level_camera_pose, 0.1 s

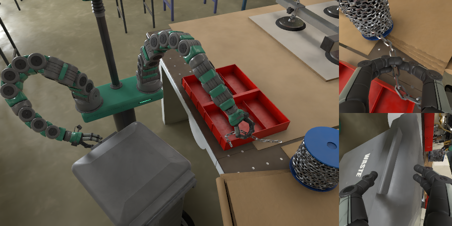R -445 1137 864, 87 49 4, 49 -86 -12, 79, tips 0 -49 146, 12 48 147, -12 48 147. L 366 962 763, 58 66 -47, -73 17 -66, 0, tips 0 12 131, 12 4 127, -12 -14 133. Camera 1144, -2 72 69, 100 3 0
R389784466587549504549414488079t500500500i500500500m500500500 L591740441558566453427517434000t500500500i500500500m500500500

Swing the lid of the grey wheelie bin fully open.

R391784463587549504549414488080 Lt500484490i500505496m500524483
